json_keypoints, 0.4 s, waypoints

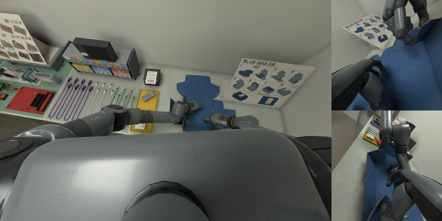R 270 -308 859, 0 2 -100, 64 77 1, 28, tips 18 16 108, 27 77 109, 6 44 75, -13 40 67. L 388 -219 807, 6 -14 -99, -45 88 -15, 28, tips 17 -16 108, 27 -77 109, 6 -44 75, -13 -40 66. Base. Head -3 69. Camera 103 -1 1569, 36 -2 -93, -5 -100 0
{"right": {"points": [270.3, -310.4, 979.2, 254.3, -326.5, 858.9, 285.3, -289.3, 859.6], "thumb": [17.9, 15.6, 107.6], "index": [26.8, 77.3, 109.1], "middle": [5.6, 43.8, 74.8], "ring": [-13.1, 40.3, 66.7]}, "left": {"points": [380.5, -202.5, 926.0, 377.2, -197.7, 803.7, 398.9, -240.3, 811.0], "thumb": [17.3, -15.5, 108.5], "index": [26.8, -77.1, 108.6], "middle": [5.6, -43.8, 75.2], "ring": [-13.1, -40.3, 66.4]}, "base": [0.0, 0.0, 0.000], "head": [-0.051, 1.199]}

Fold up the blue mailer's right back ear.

{"right": {"points": [344.6, -354.6, 1003.6, 331.9, -364.6, 882.3, 364.2, -329.0, 885.5], "thumb": [17.6, 15.9, 107.1], "index": [26.4, 77.1, 108.4], "middle": [5.6, 43.9, 75.2], "ring": [-13.1, 40.2, 66.8]}, "left": {"points": [378.5, -198.5, 913.2, 375.0, -193.0, 790.1, 400.7, -242.4, 800.1], "thumb": [21.1, -6.5, 107.5], "index": [27.4, -77.1, 108.4], "middle": [5.6, -43.9, 75.2], "ring": [-13.0, -40.0, 66.9]}, "base": [0.1, 0.0, 0.000]}
